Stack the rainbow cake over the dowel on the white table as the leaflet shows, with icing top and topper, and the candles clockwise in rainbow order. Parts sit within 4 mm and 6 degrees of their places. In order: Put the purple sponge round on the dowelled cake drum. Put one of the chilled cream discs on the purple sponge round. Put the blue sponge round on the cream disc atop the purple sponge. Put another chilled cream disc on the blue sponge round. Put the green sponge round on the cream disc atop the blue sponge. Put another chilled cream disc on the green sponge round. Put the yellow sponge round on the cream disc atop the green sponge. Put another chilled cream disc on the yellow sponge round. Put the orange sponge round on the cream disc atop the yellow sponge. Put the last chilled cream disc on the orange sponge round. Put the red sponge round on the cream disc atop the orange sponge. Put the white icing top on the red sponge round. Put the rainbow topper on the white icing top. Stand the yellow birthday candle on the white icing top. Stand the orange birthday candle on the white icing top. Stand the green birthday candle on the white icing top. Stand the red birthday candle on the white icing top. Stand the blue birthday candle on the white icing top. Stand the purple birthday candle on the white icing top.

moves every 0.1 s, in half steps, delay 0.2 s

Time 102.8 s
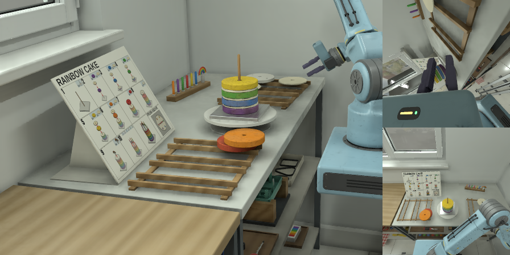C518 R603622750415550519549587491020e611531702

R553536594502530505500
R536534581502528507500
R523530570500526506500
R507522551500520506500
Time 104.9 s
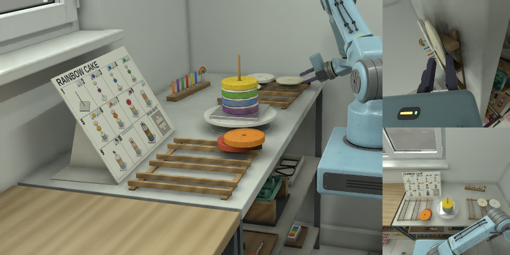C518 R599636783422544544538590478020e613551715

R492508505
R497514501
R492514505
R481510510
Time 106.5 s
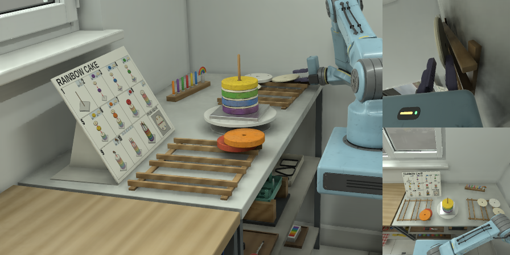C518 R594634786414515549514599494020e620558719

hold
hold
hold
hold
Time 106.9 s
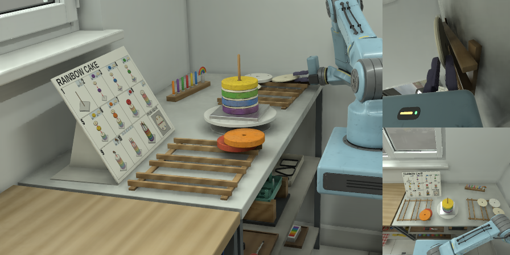C518 R594634786414515549515599494012e620558719

hold
R500500500500500500496
hold
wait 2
R500498500
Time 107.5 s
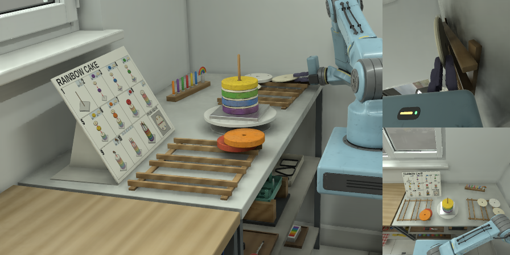C518 R594634786414515549515599494007e620558719

R500494500
R501488498499500502500
R503478497501500504500
R505466498504500508500
R505454498507500515500
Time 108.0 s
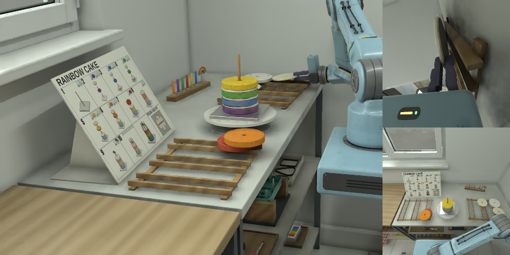C518 R594630786414513549512599495007e621556718

R498448493507502517500
R488448487505506515500
R474448478503510510500
R467450469502512507500
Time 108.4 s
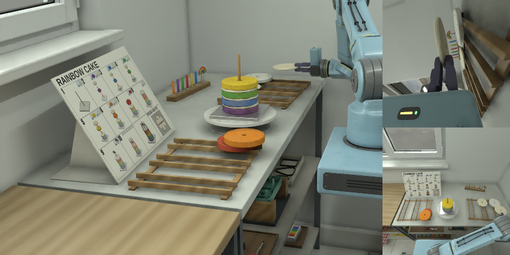C518 R593619784415502553501600499007e624551715

R456450463500516506500
R449454458501518504500
R447454453499520502500
R444454448497522501500
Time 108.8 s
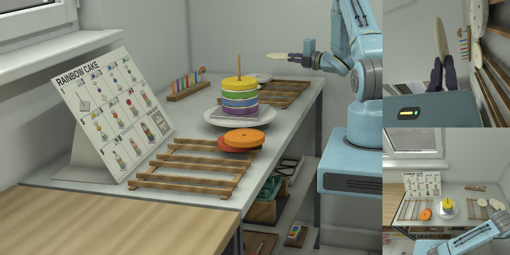C518 R583608775423498563497600499007e618538708

R442454443498522499500
R443456441498522499500
R442458438498524499500
R441458434498524499500
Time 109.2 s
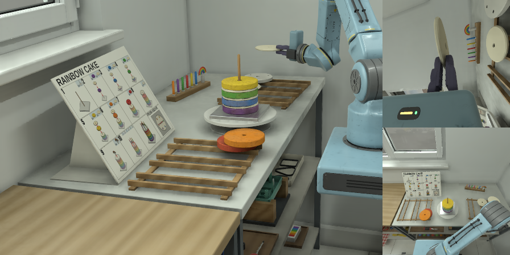C518 R571598763435500576497600498007e609524695

R441458429498522499500
R442458426498522499500
R446462425498520499500
R448462421498520499500
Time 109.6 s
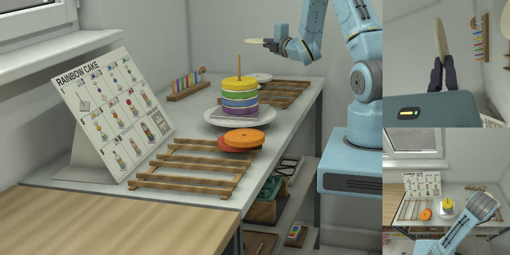C518 R558589747449501586497600497007e599513679

R450464420498520499500
R453466419500518500500
R454468415499516502500
R459470413499516502500
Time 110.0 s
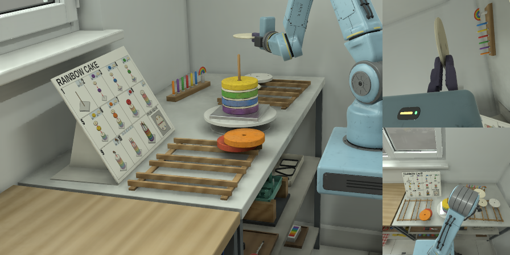C518 R548582731460502592497600497007e592506662

R464472412500516500500
R465476409500514500500
R472480407500514500500
R475484404498514499500
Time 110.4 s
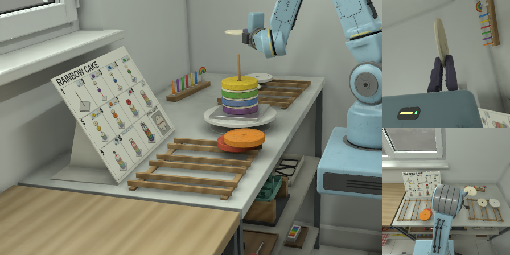C518 R540576712471502596496600496007e589503648

R478488407498512499500e488496464
R482494410498510499500e483500470
R483502413499510497500e475506470
R484506415499510497500
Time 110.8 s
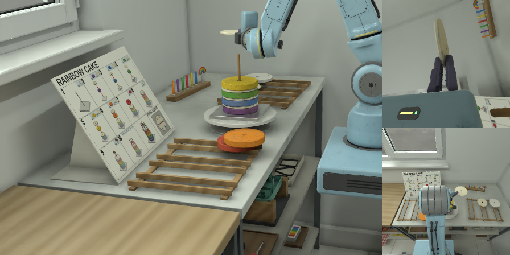C518 R535574688480504598497600495007e587501638

R487510423499510497500
R490514428499510497500
R490518441501510498500
R492520452501510498500
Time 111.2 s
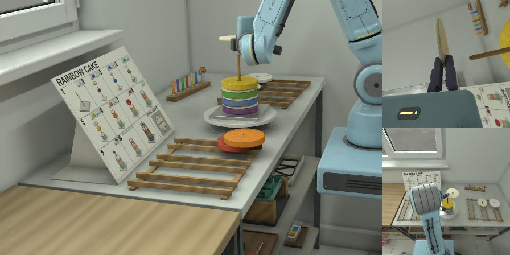C518 R532576671488506599499600494007e581503631

R495518468501508498500
R497514486501506498500
R499510497501506498500
hold
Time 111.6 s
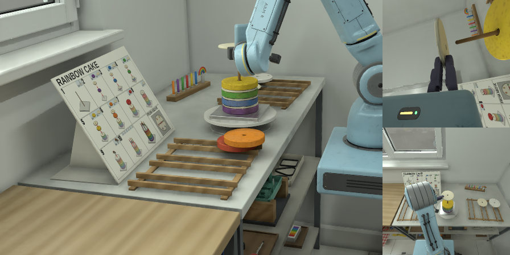C518 R532580665493505600500600495007e574506628

R500502500
hold
hold
R504498499
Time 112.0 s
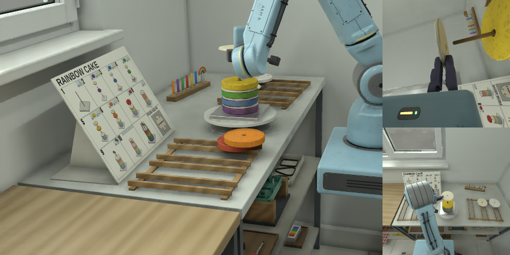C518 R531580665494505600500600495007e573507628

R509500499
R509504499
R502510501
R500516500
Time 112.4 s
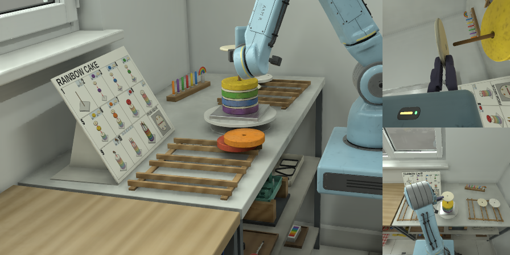C518 R533581665494505600500600495007e573507627

R500520500
R500530500496500499500
R500540500494500500500e469518510
R500550500494500500500e462524512
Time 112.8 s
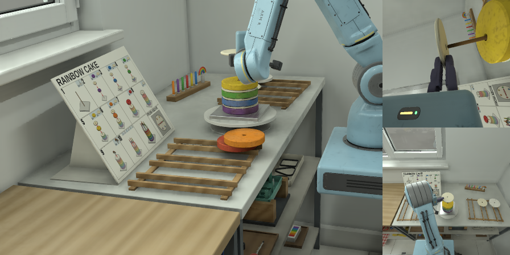C518 R533586665494506600501600494007e569509627

R500556500492500499500
R500552500492500499500
R500540500494500500500
R500528500
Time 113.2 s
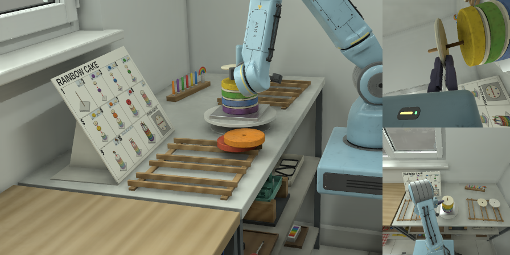C518 R533597665494512599501599488007e560514629

R500516500498500499511
R500508500
hold
hold
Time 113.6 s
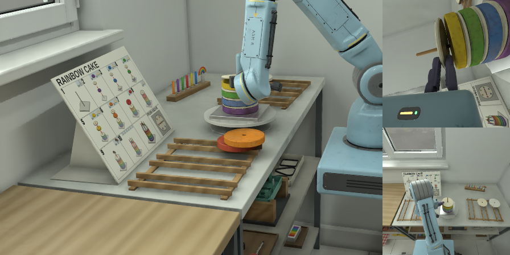C518 R533601665494513599501599487018e557517629

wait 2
R501500492494500500500
R502500482487500500500
R503500474484500498500
R502498465481500499500
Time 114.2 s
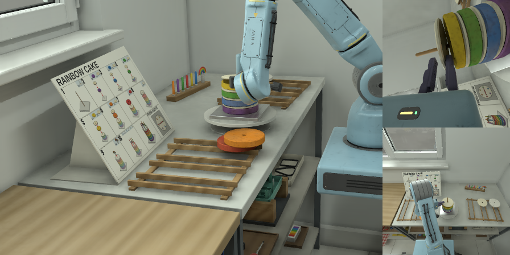C518 R533601663494518598501598482018e559515629

R502490458481500499500
R503482450479498499512e541472498
R505490438482496498500e531480490
R509504429488494498500
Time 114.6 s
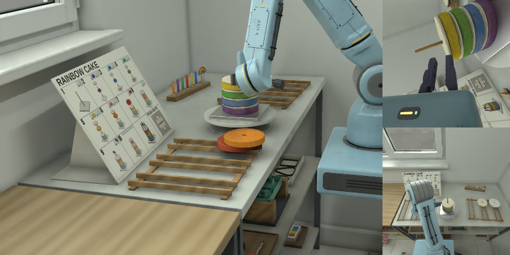C518 R534599654494533594502594467020e567510629

R509522412490488498500
R513536400492486499500
R515548395494484498500
R516556391497480497500e452540432
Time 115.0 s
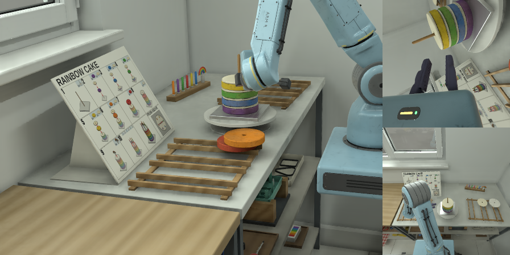C518 R536603635487540591506592460030e566511620

R518560392499480497500e450550420
R517562395501480498500e456556410
R517562402502480501500e464560406
R515558418506482502500e471560409
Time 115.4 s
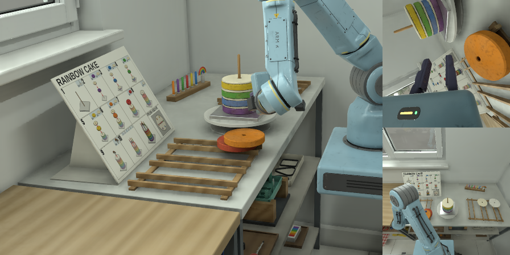C518 R539614614476541588512591461030e556521602

R509550440507484505500
R506542455509484505500
R501530475509486505500
R497522490507488505500
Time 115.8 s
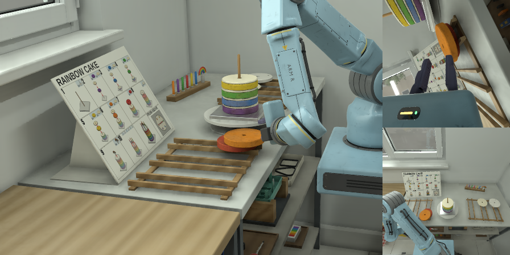C518 R541626598463536586515593467030e551534583

R496512499503494503500
hold
hold
hold
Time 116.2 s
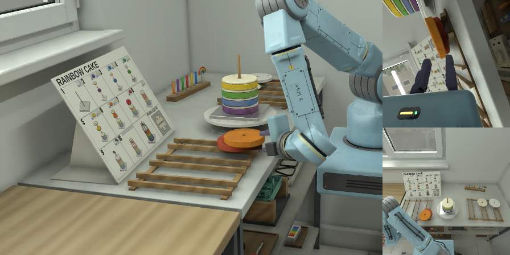C518 R541630596456531584514595472030e551538579

R495506513501500498500
R488510528
R482514538501500498500
R479514539
R480510537
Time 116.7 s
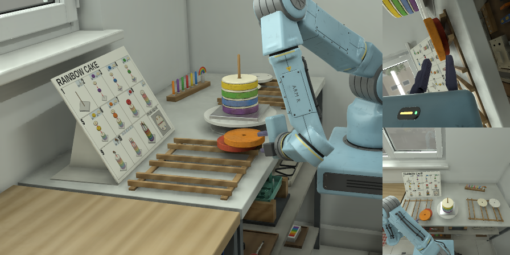C518 R539632601457531585515595473030e548539582

R485506529e480508527
R491504520
R494500511502500501500
R499492504511500506500
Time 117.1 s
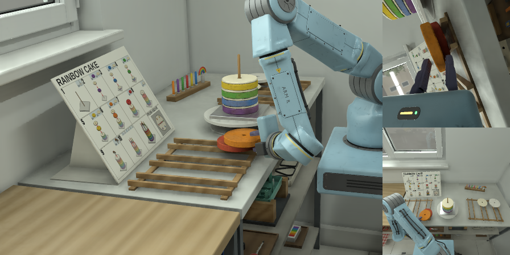C518 R535633607457531585516595473030e543541588

R498486499519500511500
R498484499523500513500
R499484502524500511500
R502490501514500507500
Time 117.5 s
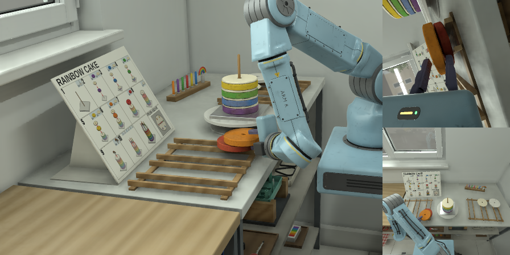C518 R535631608455518587509598485030e546543580

hold
R500500500
R500500500500500500493
hold
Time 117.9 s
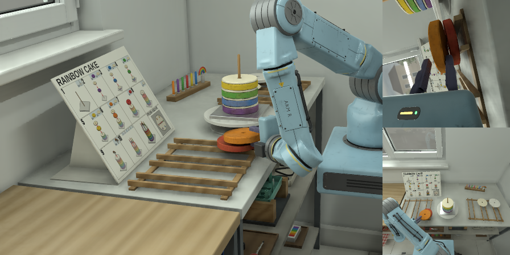C518 R535630608454511588506599491030e547544576

hold
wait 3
R500500500500500500496
hold
R500500500500500500494
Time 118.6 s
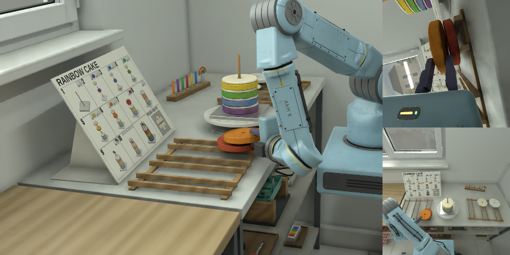C518 R535630608454511588506599491023e547544576

hold
R500498500
R500494500
R500486500502500501500
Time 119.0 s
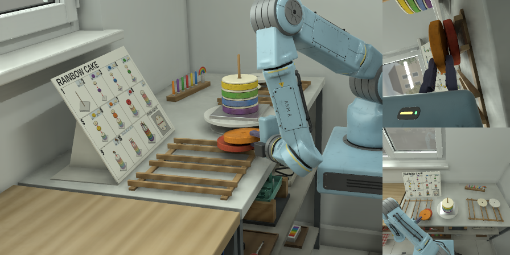C518 R535630608454511588506599491017e547544576

R501478496504500501500
R502468494509500503500
R501456496512500507500
R495448502512496509500e525472501
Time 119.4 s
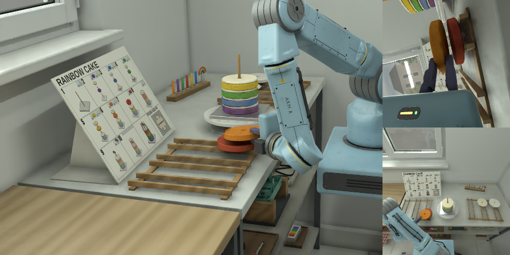C518 R535626607454509589505600493017e550541576

R480446514510490508500e516468521
R461446526506484506500e508460541
R446444538502478507500e503454563
R435446544500472506500e498452580
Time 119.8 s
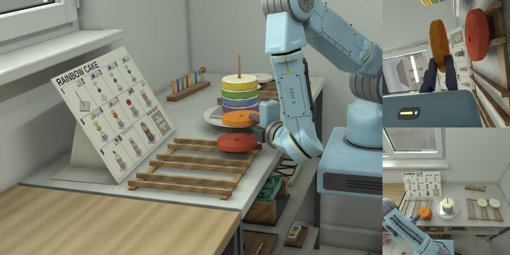C518 R532615609450499586500600501017e554533580

R429448549500470506500e501454592
R428446552499470508500e504456599
R432446554499472508500e508460601
R434448553499472508500e511464598
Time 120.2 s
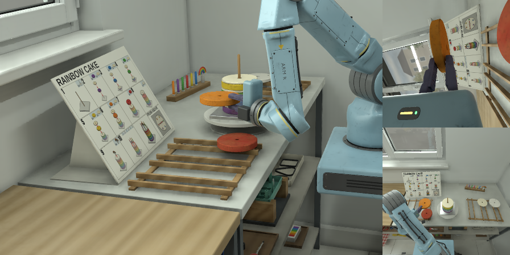C518 R518603619434497575495600500017e554523599

R441450551500472511500e517470589
R448450549502474511500e521474582
R455452548503476510500
R462454546504474508500
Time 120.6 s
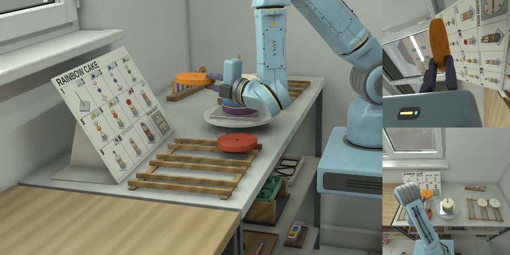C518 R504592631420492560489599499017e558516620

R470454547504474508500
R478456548505476508500
R485458548506476506500
R494460547505476504500
